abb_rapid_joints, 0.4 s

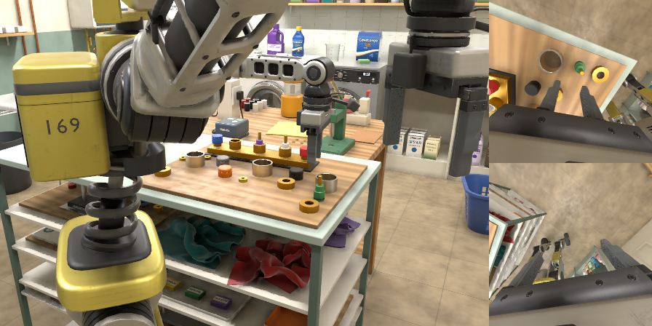R joints -9 124 22 117 -55 84 -146, 342 -317 314, 0 0 -100, 0 -100 0, 110. L joints 79 43 -83 93 82 -90 8, 478 206 119, 0 0 -100, -67 -74 0, 39. Torso joints 480. Base. Camera -26 -730 482, 31 89 -34, 95 -33 0
T_ROB_R: MoveAbsJ [-8.6,124.2,21.5,116.9,-55.2,83.8,-145.8], vmax, fine, tool0;
T_ROB_R: g_MoveTo 110.0;
T_ROB_L: MoveAbsJ [79.0,43.4,-83.3,93.3,82.1,-89.8,7.6], vmax, fine, tool0;
T_ROB_L: g_MoveTo 38.6;
Set_torso [480.2];
Set_base [0.0,0.0,0.0];

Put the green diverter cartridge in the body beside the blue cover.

T_ROB_R: MoveAbsJ [-8.7,124.0,21.3,117.1,-55.4,83.5,-145.7], vmax, fine, tool0;
T_ROB_L: MoveAbsJ [78.1,38.9,-84.9,91.5,80.7,-87.8,10.5], vmax, fine, tool0;
Set_torso [482.5];
Set_base [-0.2,0.1,0.0];
